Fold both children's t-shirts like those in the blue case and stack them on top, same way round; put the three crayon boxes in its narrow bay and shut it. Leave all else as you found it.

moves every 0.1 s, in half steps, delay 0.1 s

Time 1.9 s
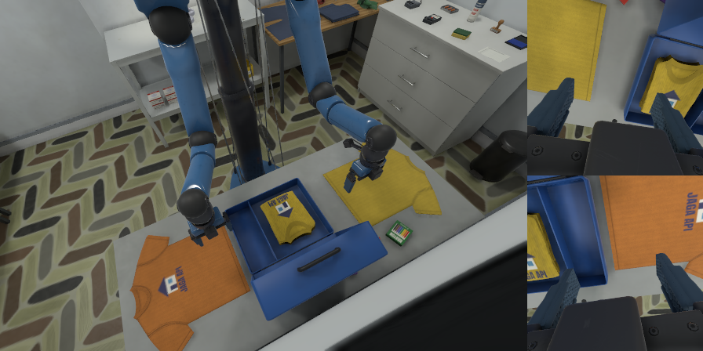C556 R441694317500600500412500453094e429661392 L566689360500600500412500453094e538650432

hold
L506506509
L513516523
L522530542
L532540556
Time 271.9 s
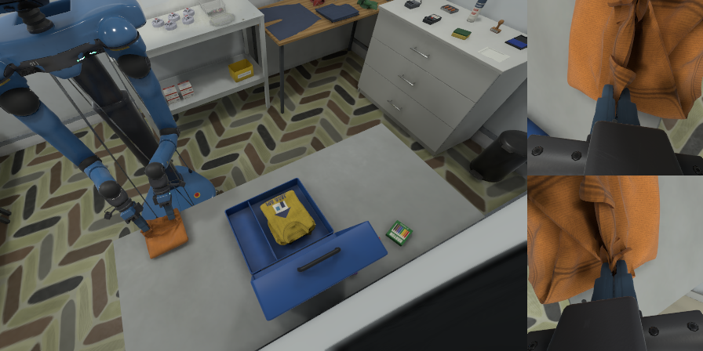C556 R346750347539582458537444425005e265722422 L372750359510582444463556574007e356722469

R490522518 L492522519
R496512509 L496510509
R498504503 L498504503
hold
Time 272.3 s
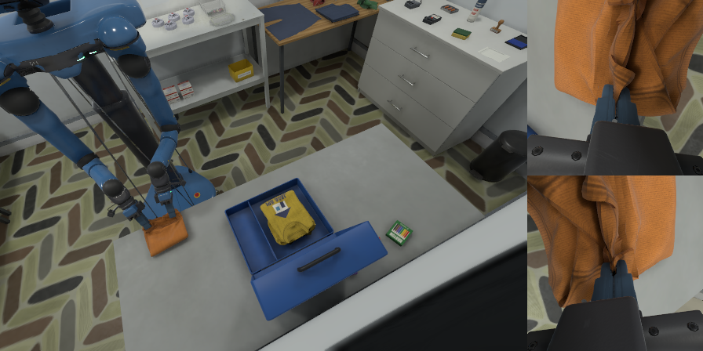C556 R344755351539581457536443426005e261722426 L370755363511581442464557573007e355723475

hold
hold
R503494495497500501515 L502496497498502499513
R506492492497502501529 L506492492500502500527
R505492489505502503500 L505492489508500503500
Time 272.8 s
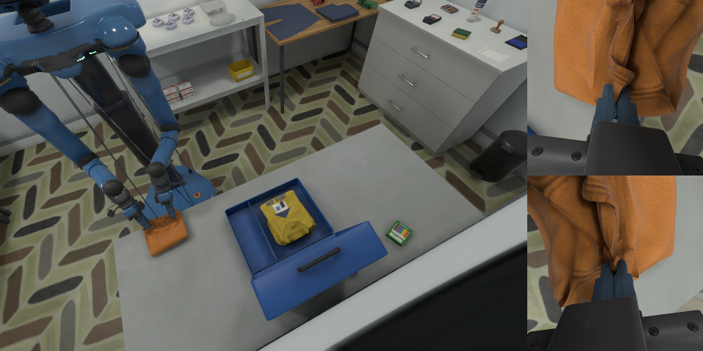C556 R345755350539581456536442427005e262722426 L370755363511581442464558574007e355723474

R504492491513500506540 L504494491513500506539
R504494491519500508529 L504494491518500510500
R504496491519500508500 L503494492519500508500
R503496495511500505500 L503496495511500505500
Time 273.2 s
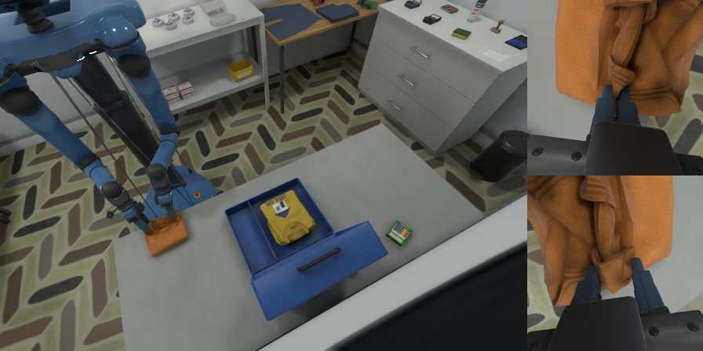C556 R345753348535586463538450422046e266722422 L371754361507586449462549578014e356722468

R500498500 L500500500
hold
hold
hold
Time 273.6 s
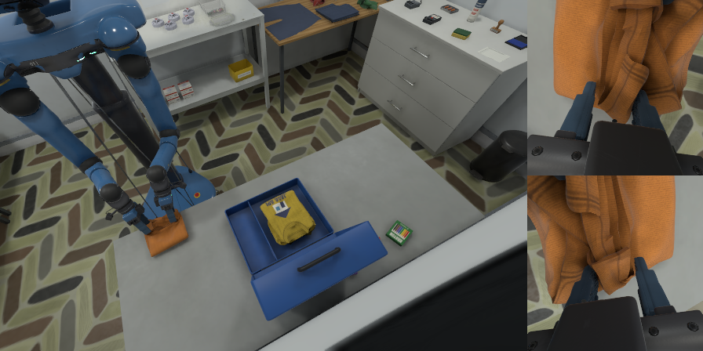C556 R346753348533588467539455420046e269721419 L371753361505588454461544581046e357722464

hold
hold
R503504492513498506504 L504502491514500505504
R505506486524498511500 L507504486525498510500
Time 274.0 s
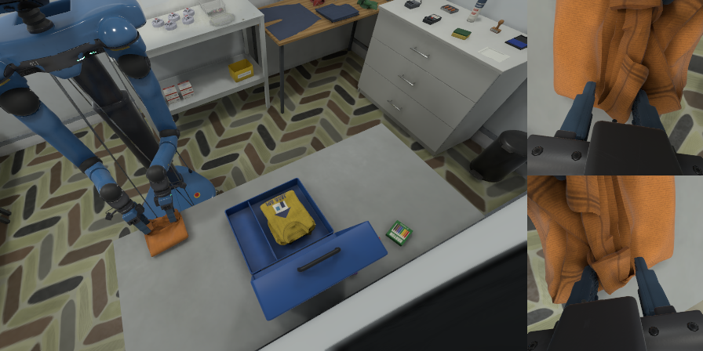C556 R346753348533588467539455420046e269721419 L371753360505588454461544581046e357722464

R505510486529500515500 L506510487527498514500
R502514494529500515500 L501514496527500514500
R495508511527500514500 L495508511527500514500
R488498528524500511500 L489498527524500511500
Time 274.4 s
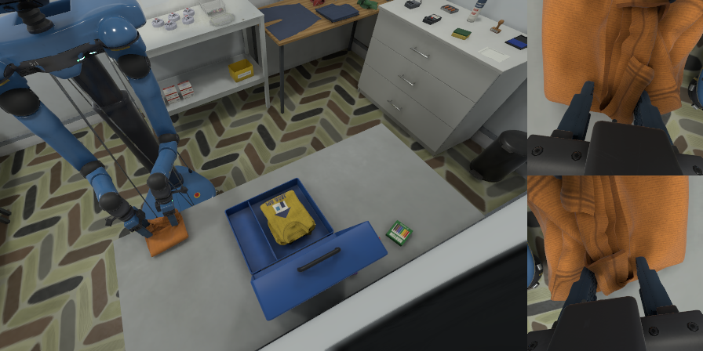C556 R347756345524596486543476413050e278718409 L372756358497596472457524587050e360719451

R481494538515500506500 L483494536517500507500
R479494541508500503500 L479494541508500503500
R478498543502500501500 L478498543500500500500
R480502544497500498500 L480502544
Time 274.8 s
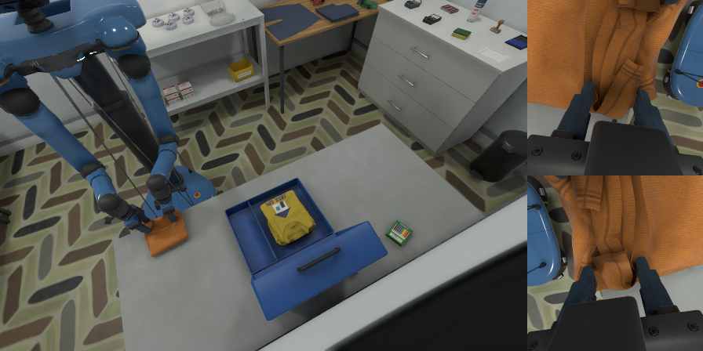C556 R342755354519598498544490411050e276719411 L368755366491598484456510589050e359720453

R481506543494500498500 L481506543494500498500
R480510540492500497500 L479510541491500496500
R480512540491500496500 L479512541491500496500
R481512543489500495503 L480512540489500495503
